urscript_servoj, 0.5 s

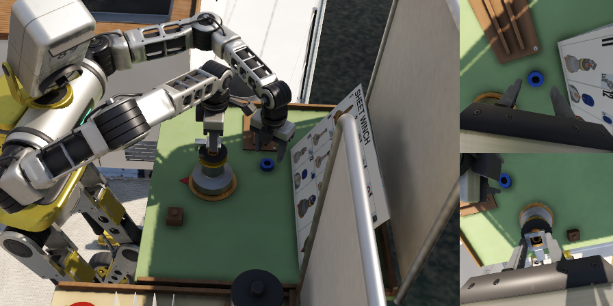R joints 127 -12 -116 73 -43 74 58, 394 117 169, 0 0 -100, 21 -98 0, 37. L joints 94 38 -98 80 -86 85 113, 526 214 62, 0 0 -100, 95 -31 0, 58. Torso joints 404. Base. Camera 637 -815 1184, -14 66 -74, 97 25 3
servoj([2.2199, -0.2139, -2.0283, 1.2802, -0.7546, 1.2903, 1.0090]) # right
rq_move(169) # right
servoj([1.6483, 0.6598, -1.7164, 1.3913, -1.4936, 1.4827, 1.9747]) # left
rq_move(121) # left
set_torso([0.404])
set_base([0.000, 0.000, 0.0000])

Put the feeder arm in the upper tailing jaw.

servoj([2.1899, -0.2211, -2.0514, 1.3098, -0.7773, 1.2394, 1.0273]) # right
rq_move(192) # right
